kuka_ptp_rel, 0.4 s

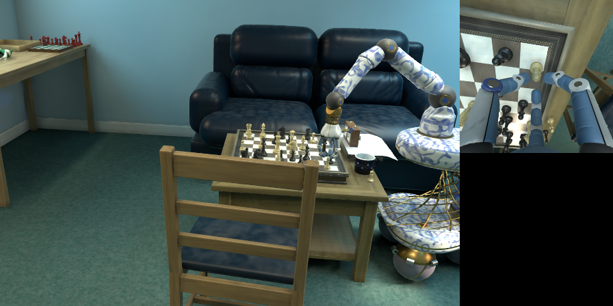R joints 6 49 28 94 -30 46 -33, 548 125 121, -1 0 -100, 36 93 0, 26, tips 0 -21 147, 18 10 146, -18 10 147. Torso joints 289. Base. Camera 833 2009 839, 8 -93 -36, -99 -10 3

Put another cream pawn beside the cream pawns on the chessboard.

PTP_REL {A1 -0.77, A2 2.01, A3 -1.15, A4 -0.16, A5 -0.89, A6 -1.96, A7 0.61}
GRIP(16.1)
SET_thumb({thumb_x 0.0, thumb_y 5.2, thumb_z 0.0})
SET_index({index_x -4.1, index_y -2.1, index_z 0.0})
SET_middle({middle_x 4.4, middle_y -2.8, middle_z 0.0})
